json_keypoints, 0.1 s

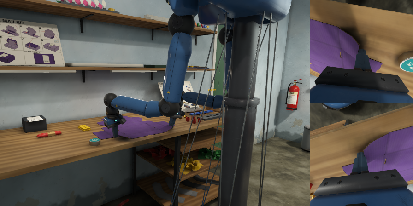R 385 -97 18, 24 8 -97, 18 98 13, 0. L 458 298 27, 20 -25 -95, 17 96 -22, 0. Base. Camera -533 974 424, 70 -69 -17, -70 -71 2
{"right": {"points": [356.0, -106.2, 134.3, 383.6, -106.3, 17.1, 387.3, -86.8, 19.7]}, "left": {"points": [434.6, 328.4, 140.3, 460.0, 307.8, 24.4, 456.5, 288.6, 28.8]}, "base": [0.0, 0.0, 0.000]}

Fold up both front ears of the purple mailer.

{"right": {"points": [355.8, -105.3, 134.9, 383.5, -105.5, 17.7, 387.2, -85.9, 20.2]}, "left": {"points": [430.4, 328.2, 153.1, 458.1, 294.6, 40.8, 454.6, 275.7, 47.4]}, "base": [0.0, 0.1, 0.000]}
